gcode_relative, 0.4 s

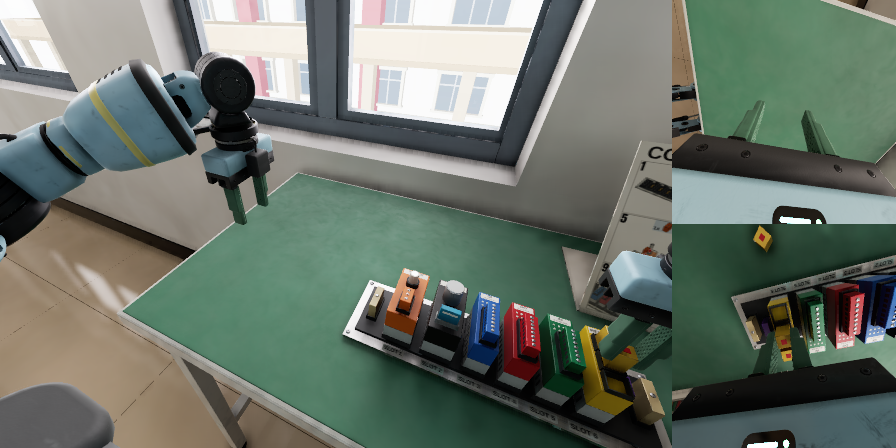R 523 -194 117, -1 1 -100, 1 100 1, 18. L 549 359 148, 1 0 -100, 100 -1 1, 53. Base. Camera 219 37 438, 73 34 -60, 42 -91 0

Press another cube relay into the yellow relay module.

T1 G91 G1 X-0.2 Y0.1 Z-10.0 A0.0 B0.0 C0.0 S0.9
